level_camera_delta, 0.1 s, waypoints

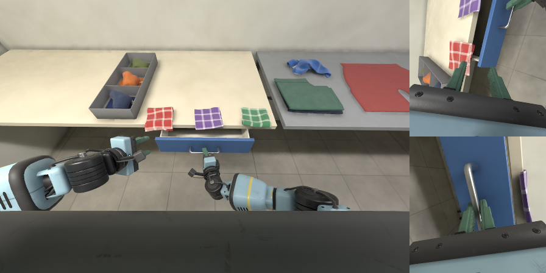R -1 642 375, -21 28 94, 0 -96 28, 12. L -211 454 290, 27 62 74, -1 77 -64, 42. Base. Head 0 54. Camera 1352, 0 81 59, 100 0 0

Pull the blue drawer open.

R500499487499500500488 L500499499500500500500 B500500500 E500496
